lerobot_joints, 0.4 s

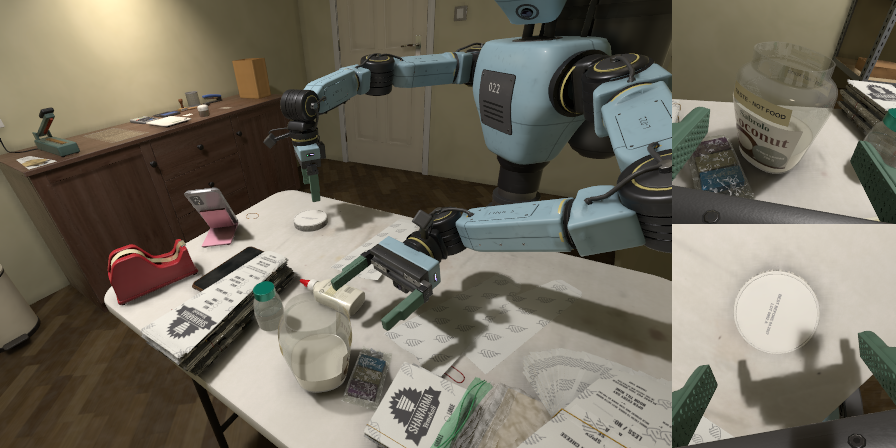R joints 94 0 -101 46 -80 85 -141, 575 -26 842, 0 -1 -100, 9 -100 1, 110. L joints 70 63 -102 112 -15 -80 -68, 539 407 829, 87 47 -17, 48 -88 -1, 110. Torso joints 158. Camera 612 810 1204, -9 -86 -50, -98 16 -9
{"right_j1.pos": 93.7, "right_j2.pos": 0.4, "right_j3.pos": -100.7, "right_j4.pos": 45.7, "right_j5.pos": -80.3, "right_j6.pos": 85.1, "right_j7.pos": -140.7, "right_grip.pos": 100, "left_j1.pos": 69.9, "left_j2.pos": 62.9, "left_j3.pos": -101.6, "left_j4.pos": 112.1, "left_j5.pos": -14.7, "left_j6.pos": -79.9, "left_j7.pos": -68.4, "left_grip.pos": 100, "t1.pos": 157.5}

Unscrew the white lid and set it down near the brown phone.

{"right_j1.pos": 93.7, "right_j2.pos": 0.5, "right_j3.pos": -100.6, "right_j4.pos": 45.8, "right_j5.pos": -80.3, "right_j6.pos": 85.2, "right_j7.pos": -140.7, "right_grip.pos": 100, "left_j1.pos": 70.5, "left_j2.pos": 63.9, "left_j3.pos": -101.4, "left_j4.pos": 115.3, "left_j5.pos": -14.2, "left_j6.pos": -81.9, "left_j7.pos": -69.6, "left_grip.pos": 100, "t1.pos": 157.5}
